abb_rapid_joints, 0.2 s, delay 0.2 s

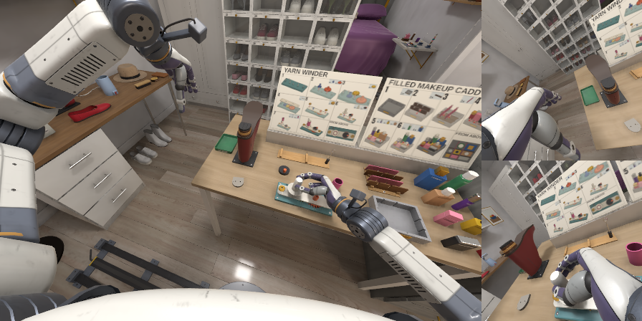R joints -12 52 -15 122 32 -15 88, 483 -190 110, 34 87 -37, 93 -36 1, 22, tips 15 28 124, 24 65 126, 6 65 125, -10 42 56, -22 42 51. L joints 96 45 -65 106 70 -97 55, 565 191 385, 0 0 -100, -100 0 0, 96, tips 15 12 123, 21 -106 124, 4 -106 125, -13 -107 122, -28 -104 102. Torso joints 682. Base. Camera 129 6 612, 67 5 -74, 7 -100 0
T_ROB_R: MoveAbsJ [-12.5,52.2,-14.7,121.7,31.9,-15.3,88.4], vmax, fine, tool0;
T_ROB_R: g_MoveTo 22.0;
T_ROB_R: Set_thumb [15.0,28.1,124.3];
T_ROB_R: Set_index [23.8,64.9,125.8];
T_ROB_R: Set_middle [5.9,65.4,124.7];
T_ROB_R: Set_ring [-9.9,42.0,56.3];
T_ROB_R: Set_little [-21.8,41.9,51.2];
T_ROB_L: MoveAbsJ [95.5,45.5,-65.2,105.9,69.6,-96.9,54.5], vmax, fine, tool0;
T_ROB_L: g_MoveTo 96.0;
T_ROB_L: Set_thumb [15.1,12.0,123.1];
T_ROB_L: Set_index [21.1,-105.7,124.2];
T_ROB_L: Set_middle [4.0,-106.2,125.3];
T_ROB_L: Set_ring [-12.5,-106.9,121.5];
T_ROB_L: Set_little [-28.1,-104.4,102.2];
Set_torso [681.8];
Set_base [0.0,0.0,0.0];

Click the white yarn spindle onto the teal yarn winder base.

T_ROB_R: MoveAbsJ [-12.4,51.8,-15.5,120.5,31.7,-14.3,87.8], vmax, fine, tool0;
T_ROB_R: g_MoveTo 7.5;
T_ROB_R: Set_thumb [17.2,48.3,117.5];
T_ROB_R: Set_index [22.1,53.2,122.5];
T_ROB_R: Set_middle [5.8,56.8,121.6];
T_ROB_R: Set_ring [-10.0,42.3,56.3];
T_ROB_R: Set_little [-21.5,41.9,51.1];
Set_base [0.0,0.1,0.0];
